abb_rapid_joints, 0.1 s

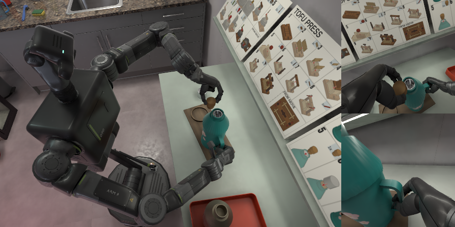R joints 64 11 -91 57 -72 20 -164, 552 112 896, -24 67 -71, 94 34 0, 0, tips 14 39 123, 23 47 124, 6 49 125, -10 41 61, -21 40 55. L joints 88 58 -76 122 59 -82 94, 477 203 1147, 14 -31 -94, -92 -40 0, 35, tips 15 -20 124, 24 -69 125, 6 -71 125, -10 -43 56, -22 -42 51. Torso joints 386. Base. Camera 444 -368 1849, -15 56 -82, 98 17 -7
T_ROB_R: MoveAbsJ [64.4,11.3,-91.4,57.1,-72.1,19.9,-163.7], vmax, fine, tool0;
T_ROB_R: g_MoveTo 0.0;
T_ROB_R: Set_thumb [13.9,39.4,123.2];
T_ROB_R: Set_index [23.4,46.7,124.5];
T_ROB_R: Set_middle [6.3,49.1,124.8];
T_ROB_R: Set_ring [-9.6,41.2,60.7];
T_ROB_R: Set_little [-21.0,40.3,55.3];
T_ROB_L: MoveAbsJ [88.4,58.1,-76.2,122.0,58.8,-81.5,94.0], vmax, fine, tool0;
T_ROB_L: g_MoveTo 34.7;
T_ROB_L: Set_thumb [15.5,-20.3,124.4];
T_ROB_L: Set_index [24.0,-69.0,124.9];
T_ROB_L: Set_middle [5.7,-70.8,125.4];
T_ROB_L: Set_ring [-10.0,-42.6,56.0];
T_ROB_L: Set_little [-21.8,-42.1,50.9];
Set_torso [386.1];
Set_base [0.0,0.0,0.0];

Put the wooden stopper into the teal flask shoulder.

T_ROB_R: MoveAbsJ [64.3,11.3,-91.3,57.0,-72.0,20.0,-163.8], vmax, fine, tool0;
T_ROB_R: Set_thumb [14.4,43.4,121.9];
T_ROB_R: Set_index [23.8,49.3,124.9];
T_ROB_R: Set_middle [6.2,48.1,124.3];
T_ROB_R: Set_ring [-9.7,41.2,60.4];
T_ROB_R: Set_little [-21.4,40.4,55.7];
T_ROB_L: MoveAbsJ [88.0,53.3,-76.7,116.8,57.3,-81.2,93.5], vmax, fine, tool0;
T_ROB_L: g_MoveTo 19.6;
T_ROB_L: Set_thumb [16.2,-31.5,122.4];
T_ROB_L: Set_index [23.5,-64.1,123.7];
T_ROB_L: Set_middle [5.6,-64.9,123.6];
T_ROB_L: Set_ring [-10.1,-42.8,55.8];
T_ROB_L: Set_little [-21.5,-42.1,50.9];
Set_base [0.1,0.0,0.0];
